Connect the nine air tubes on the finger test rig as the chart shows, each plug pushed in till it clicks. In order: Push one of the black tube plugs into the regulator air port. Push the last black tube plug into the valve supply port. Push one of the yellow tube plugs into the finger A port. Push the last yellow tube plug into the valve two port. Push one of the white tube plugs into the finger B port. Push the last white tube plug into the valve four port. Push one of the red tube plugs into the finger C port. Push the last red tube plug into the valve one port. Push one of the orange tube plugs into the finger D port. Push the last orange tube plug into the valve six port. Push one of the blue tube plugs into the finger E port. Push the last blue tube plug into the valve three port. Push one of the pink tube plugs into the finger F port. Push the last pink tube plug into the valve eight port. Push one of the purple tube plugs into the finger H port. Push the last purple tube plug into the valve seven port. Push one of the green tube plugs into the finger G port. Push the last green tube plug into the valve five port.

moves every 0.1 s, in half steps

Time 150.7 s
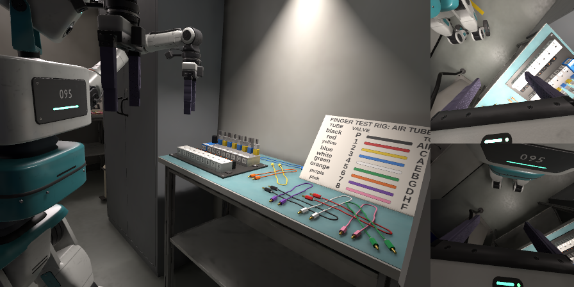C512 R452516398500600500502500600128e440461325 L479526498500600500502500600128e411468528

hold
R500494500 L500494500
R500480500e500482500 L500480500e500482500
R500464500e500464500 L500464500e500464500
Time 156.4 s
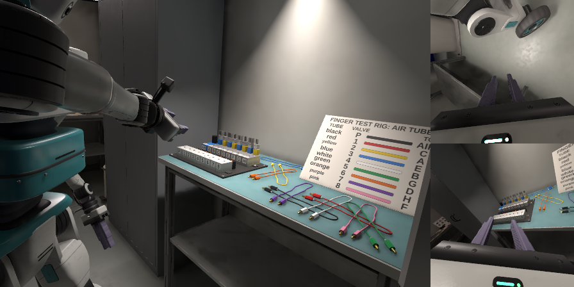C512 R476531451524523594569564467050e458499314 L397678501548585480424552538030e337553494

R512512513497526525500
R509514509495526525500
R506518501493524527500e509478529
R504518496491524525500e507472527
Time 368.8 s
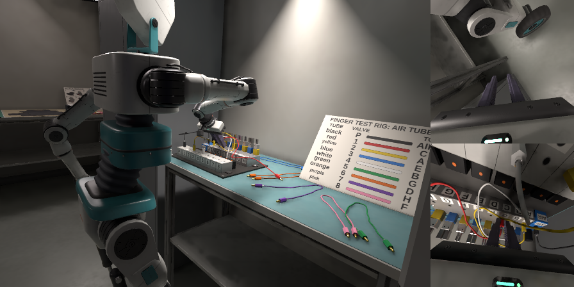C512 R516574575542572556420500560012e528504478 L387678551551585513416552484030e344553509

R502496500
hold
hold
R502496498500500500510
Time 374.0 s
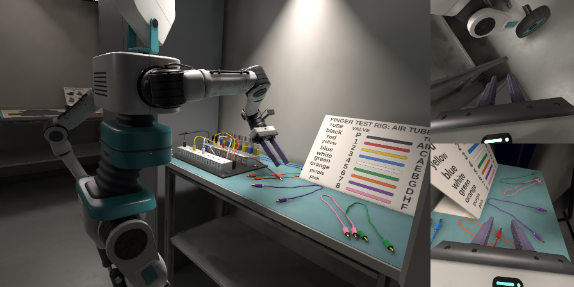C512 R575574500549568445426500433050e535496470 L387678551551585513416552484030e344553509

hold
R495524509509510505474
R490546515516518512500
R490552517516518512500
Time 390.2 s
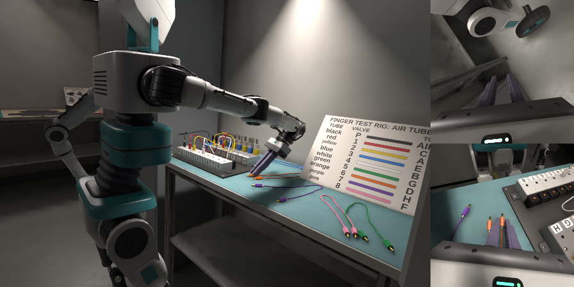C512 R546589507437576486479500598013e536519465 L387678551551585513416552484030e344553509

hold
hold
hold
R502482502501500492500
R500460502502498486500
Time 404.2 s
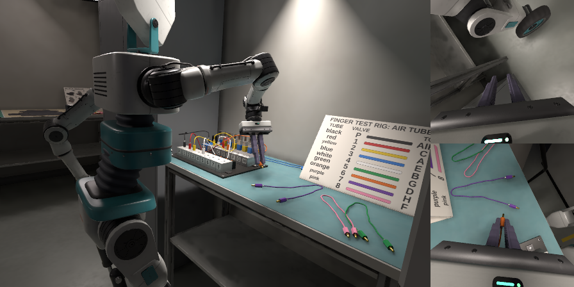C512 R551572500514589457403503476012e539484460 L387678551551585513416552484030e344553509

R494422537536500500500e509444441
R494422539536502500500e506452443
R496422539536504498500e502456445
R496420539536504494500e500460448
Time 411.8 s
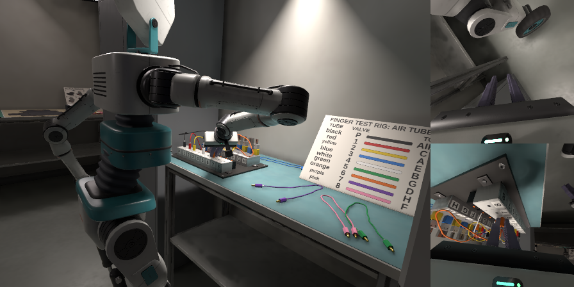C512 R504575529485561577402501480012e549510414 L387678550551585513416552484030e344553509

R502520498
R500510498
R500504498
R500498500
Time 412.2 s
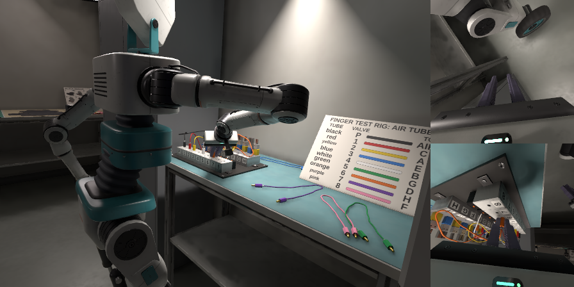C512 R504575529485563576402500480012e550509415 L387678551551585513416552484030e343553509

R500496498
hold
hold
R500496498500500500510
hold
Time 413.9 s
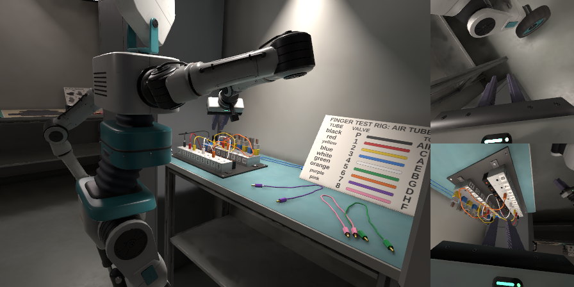C512 R507542518485564575402500481022e543483399 L387678551551585513416552484030e344553509

R500494500
hold
hold
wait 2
R502502500
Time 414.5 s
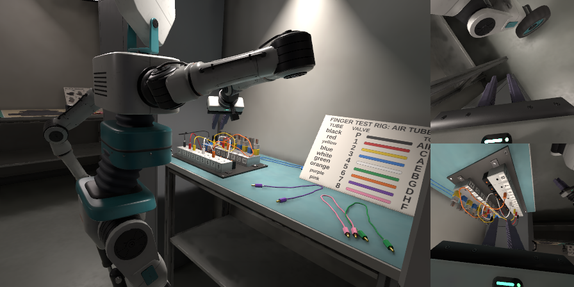C512 R507542518485564575402500480022e543483399 L387678551551585513416552484030e344553509

hold
hold
hold
B500500504
B500500516
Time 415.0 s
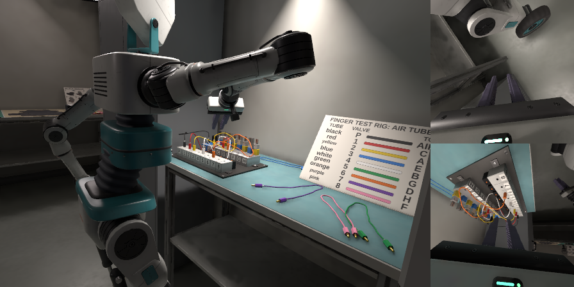C512 R506542519484564575402500480022e543483399 L386678550551585513416552483030e343553509

B500500531
R498500502 B500500546
L498500498 B500500557
R498500502 B500500565
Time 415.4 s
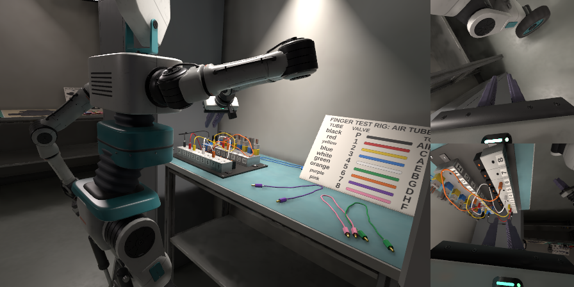C512 R497542531473564572406500465022e551483415 L374678543548585521420552471030e338553497

B500500567
B500500565
B500500558
B500500548
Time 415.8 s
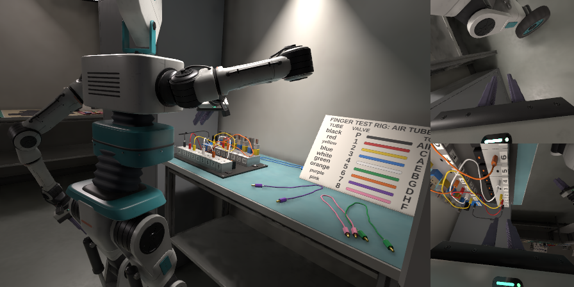C512 R485542542461564566414500449022e559483441 L361678532544585529426552458030e334553479

B500500534
R502500500 B500500519
L500500502
R502500498 L502500502
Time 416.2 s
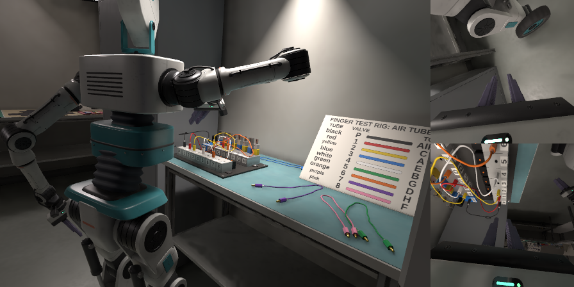C512 R480542546457564563417500444022e560483450 L357678528542585532429552453030e333553472

hold
hold
hold
R540506497489498491503e502506486
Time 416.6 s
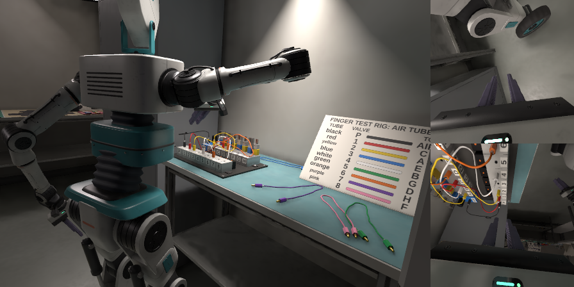C512 R481543545457565563417500444022e560483450 L357678528542585532429552453030e333553473

R578514495478494482504e502506482
R594514491472490481500
R596514491469490479506
R598514491471490477500
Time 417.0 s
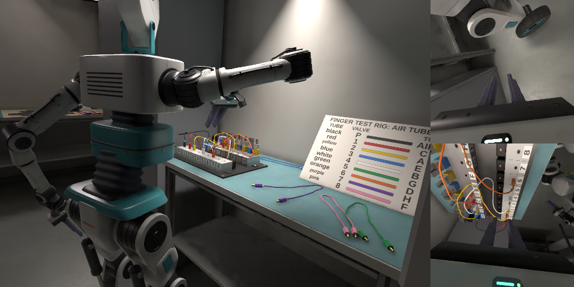C512 R502545544465582544422500438028e560484447 L357678528542585532429552453030e333553473

R600514491471490477503
R600514491471492475500e493478527
R602512490473492473500e490474533
R604512490473490473500e488478540
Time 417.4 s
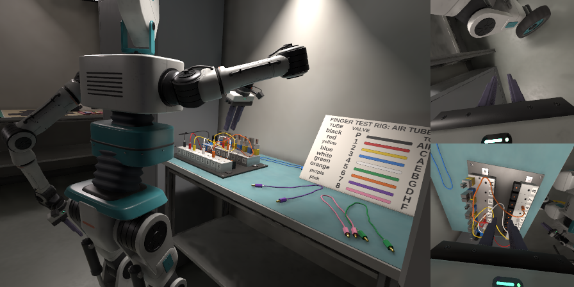C512 R523548541478595524427500432031e559480452 L357678528542585532429552453030e333553473

R604512492473492473504
R604512492473492473500
R604512492473492471503
R606516492474492469500e484488550
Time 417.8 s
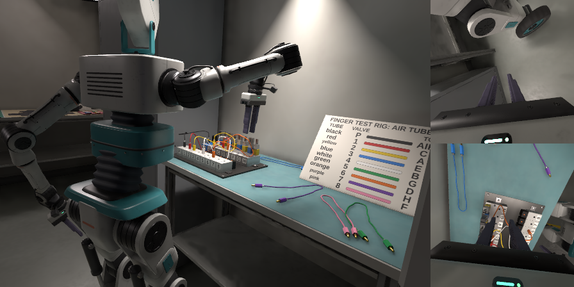C512 R546551540496600503432499427038e557478462 L357678528542585532429552453030e333553473

R606520492474490471500e483490548
R604520492476490470500e485500548
R604520492476492469504e483504548
R604520492476492469500e482508550
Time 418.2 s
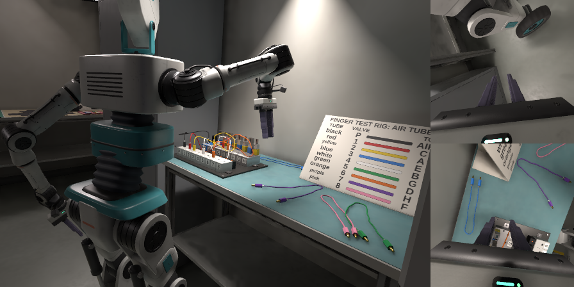C512 R568555538517597485437499422042e553478473 L357678528542585532429552453030e333553473

R606518494478490468503e489524546
R606518494478490466500e491532543
R604518494478490466500e487532544
R604518496480490466500e489540542
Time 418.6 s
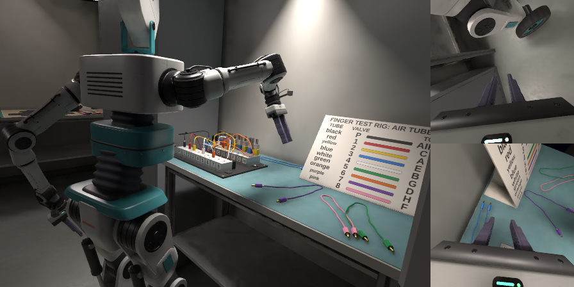C512 R591559537539587471443499418045e550484483 L357678528542585532429552453030e333553473

R604518496480490466504e488548540
R602524496480490468500e486556538
R595536499482490468500e484566536
R568556500487492475500
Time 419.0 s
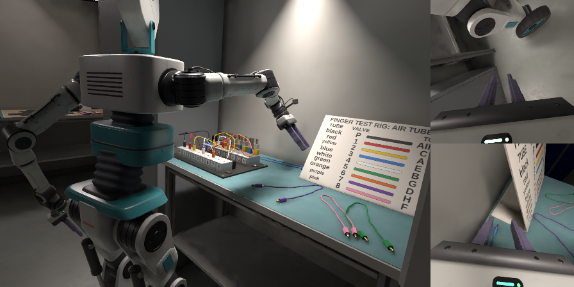C512 R611566536559572463448499415049e547496491 L357678528542585532429552453030e333553473

R540574501494494485500
R518554502499496490500
R506522503
hold
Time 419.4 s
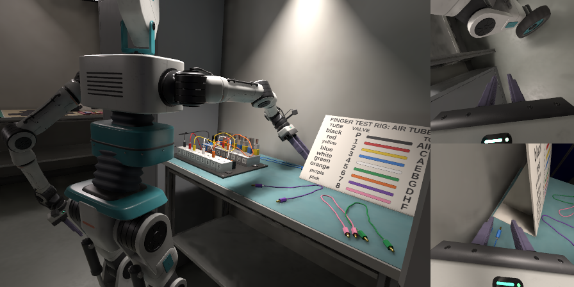C512 R615575536563568463449500414049e545505495 L357678528542585532429552453030e333553473

hold
hold
hold
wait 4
R500498498500500500477
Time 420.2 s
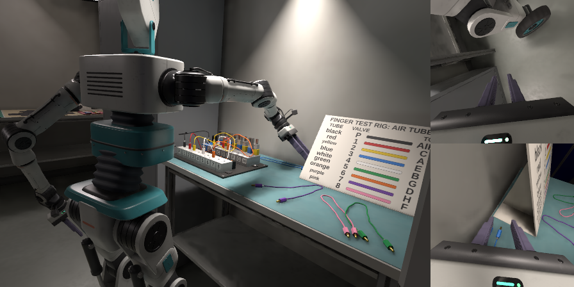C512 R615575536563568463449500414049e545505495 L357678528542585532429552453030e333553473

hold
R502500500
hold
hold
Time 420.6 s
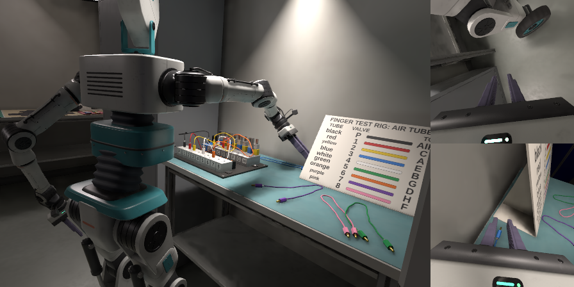C512 R615575536563568463449500414026e545505495 L357678528542585532429552453030e333553473

hold
R496508502
R491530511500498500500
R488548517500496500500
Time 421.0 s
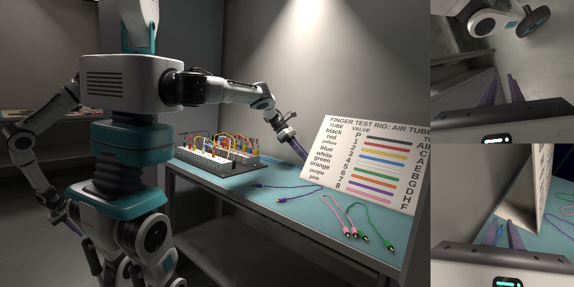C512 R614579537563568464450500413026e544507496 L357678528542585532429552453030e333553473

R490548515500496500500
R491540511
R495534507500498500500
R496526504
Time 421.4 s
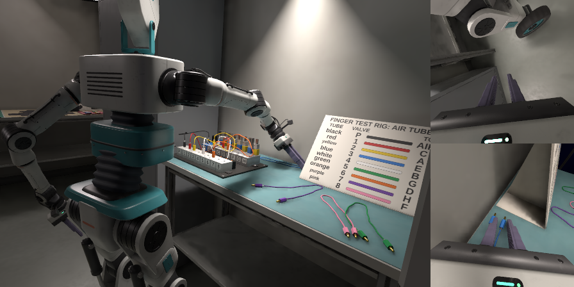C512 R612588539564568465452500412026e540515499 L357678528542585532429552453030e333553473

hold
R500504500
R500500500500500500474
R500502500
hold
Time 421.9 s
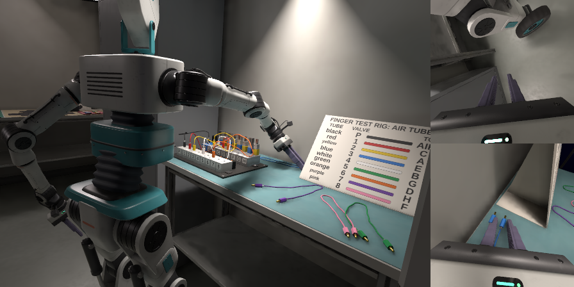C512 R612589539564568465452500412026e539516500 L357678528542585532429552453030e333553473

hold
hold
hold
hold
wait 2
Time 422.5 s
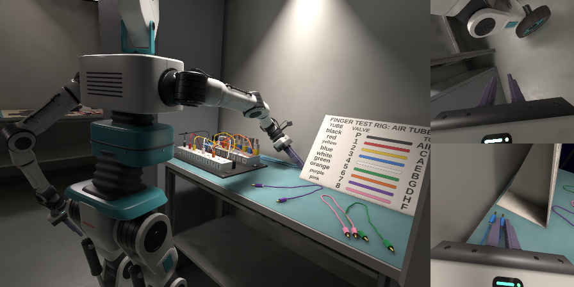C512 R612589539564568465452500412013e539516500 L357678528542585532429552453030e333553473

hold
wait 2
R496468502509508507500
R491438505520516514500
R491436505524522513500
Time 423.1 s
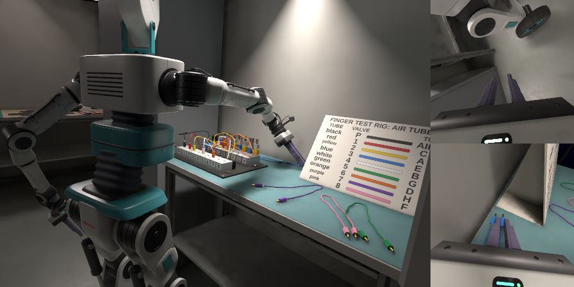C512 R611582540559574466447504415012e542510497 L357678528542585532429552453030e333553473

R489454507523526509500
R487464510521528506500
R487466508521530506500
R487466510523530505500
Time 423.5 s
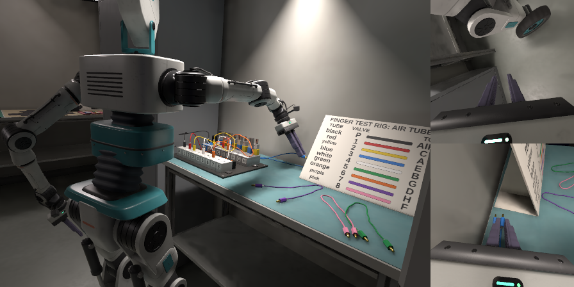C512 R608573542547583469430513430012e543505497 L357678528542585532429552453030e333553473

R487466510523528505500
R487466510521528506500
R489468509521528506500
R487468512521528506500
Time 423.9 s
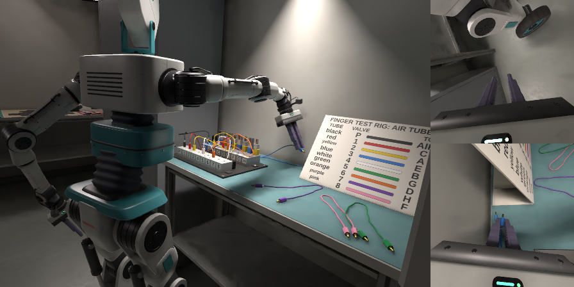C512 R606567544538589473417520447012e543501497 L357678528542585532429552453030e333553473

R489466509521528508500
R489466511523528507500e505470489
R491466511523528507500e510470479
R491468509523528507500e514478478
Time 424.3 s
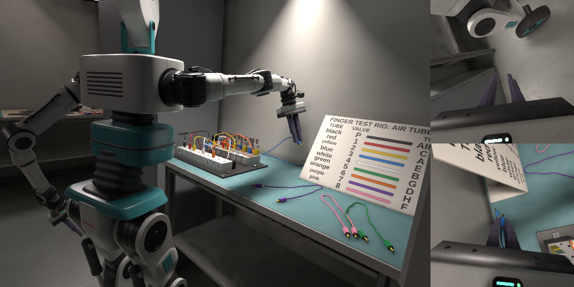C512 R603558547527595483406522473012e545495495 L357678528542585532429552453030e334553473

R493468509523528507500
R495466511523526507500
R493466511523526507500
R493466511523526509500
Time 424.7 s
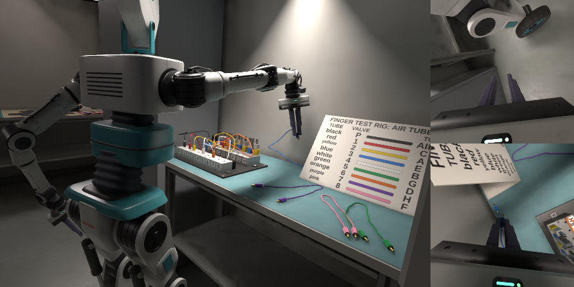C512 R602552549520598494402520494012e548491489 L357678528542585532429552453030e333553473

R495466511525526509500
R495466511525526509500
R495466509523526511500
R495464509523524511500
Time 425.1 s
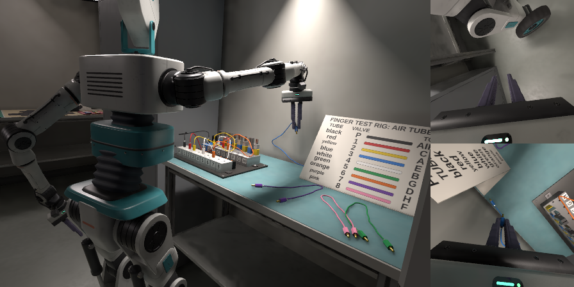C512 R600543551513599510403510520012e552488482 L357678528542585532429552453030e333553473

R495464511525524511500
R495464511526524513500
R495460511526522513500
R493452513527522511500
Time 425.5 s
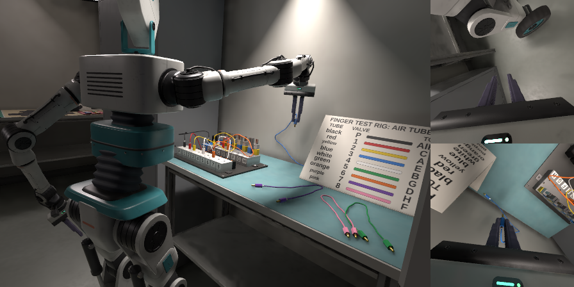C512 R599535554507596528408496538012e556487473 L357678528542585532429552453030e333553473

R495446513529520509500e514486448
R495436511529518509500e510488447
R497428510531518507500
R497422512533516504500
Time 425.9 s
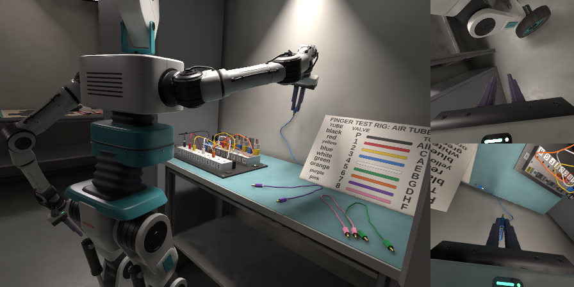C512 R598523556507589545414482548012e559485462 L357678528542585532429552453030e333553473

R497420510533514504500
R497416508533516504500
R497416506533516506500
R496412504533516506500e501492460
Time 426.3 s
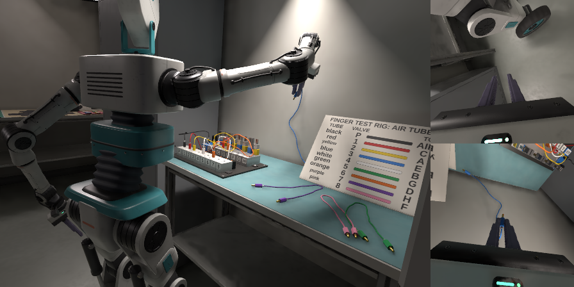C512 R598502558511574567423464553012e560484452 L357678528542585532429552453030e333553473

R496408504531518507500
R496406500531520507500
R500404498529520507500
R501398494527522507500
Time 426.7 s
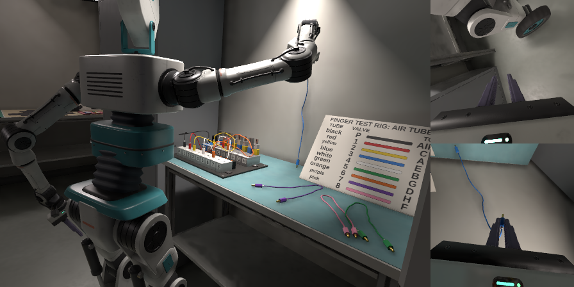C512 R597481558519557580433448553012e560482445 L357678528542585532429552453030e333553473

R501394492527524507500e492474485
R501394490525526507500
R505400489523524507500
R503440494513514505500
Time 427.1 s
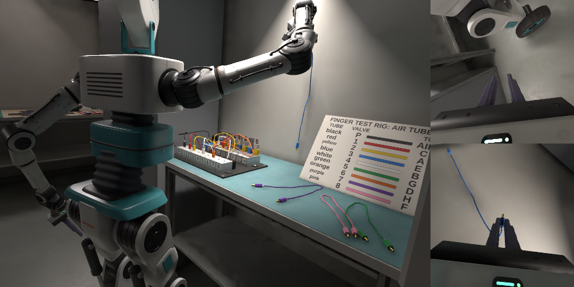C512 R598458556532543584447434553012e558476444 L357678528542585532429552453030e333553473

R502480498
R502498500502502500500
hold
hold
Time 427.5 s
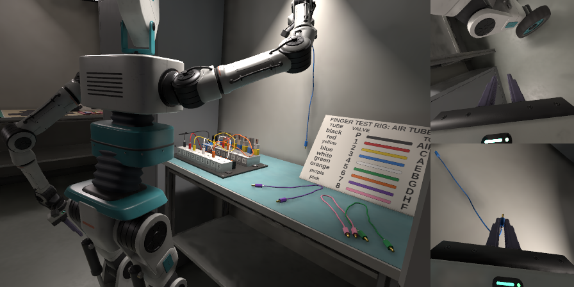C512 R598456556534541585449433553012e558476444 L357678528542585532429552453030e333553473

hold
hold
hold
hold
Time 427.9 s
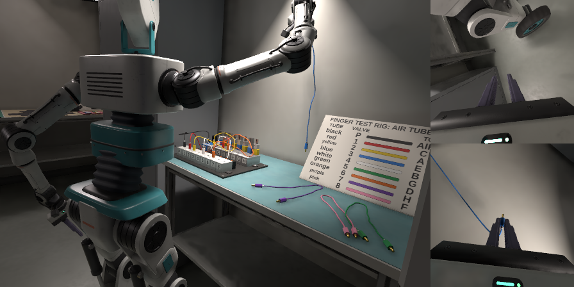C512 R598456556533542585449433553012e558476444 L357678528542585532429552453030e333553473

hold
hold
hold
hold
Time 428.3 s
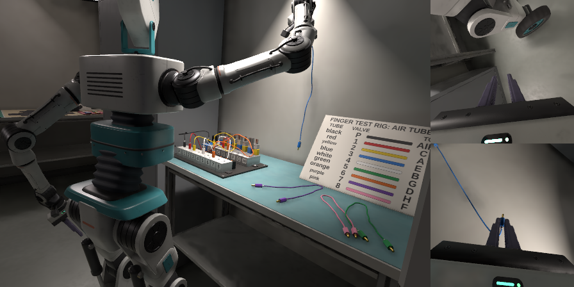C512 R598456556533542585449433553012e558476444 L357678528542585532429552453030e333553473

hold
hold
hold
hold
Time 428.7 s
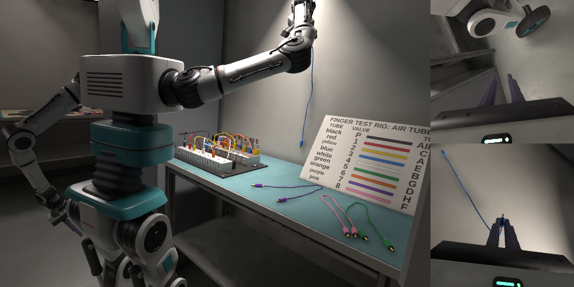C512 R598456556533542585449433553012e558476444 L357678528542585532429552453030e333553473

hold
hold
hold
hold
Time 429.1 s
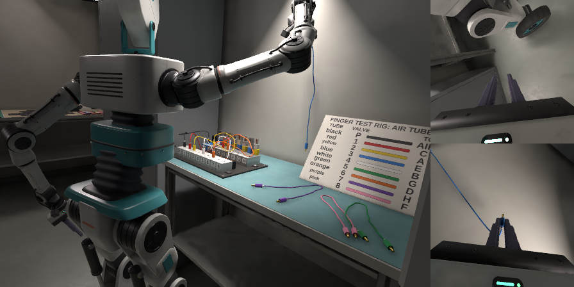C512 R598456556533542585449433553012e558476444 L357678528542585532429552453030e333553473

hold
hold
hold
hold
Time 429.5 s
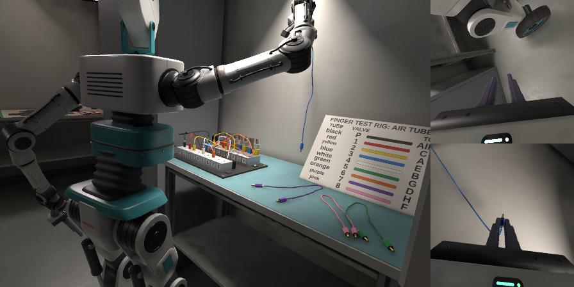C512 R598456556533542585449433553012e558476444 L357678528542585532429552453030e333553473

hold
hold
hold
hold
